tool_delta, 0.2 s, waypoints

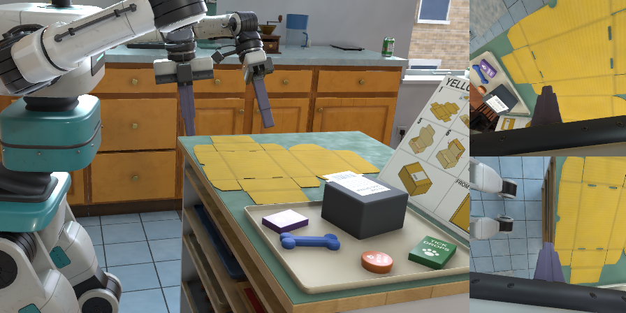R -85 322 1133, 14 99 1, 98 -14 15, 0. L 103 314 1211, 29 88 -38, -3 41 91, 0. Base. Camera 433, 2 32 95, 100 -6 0

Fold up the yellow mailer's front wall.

R500500500500500500501 L500500500500500500500 B500500541
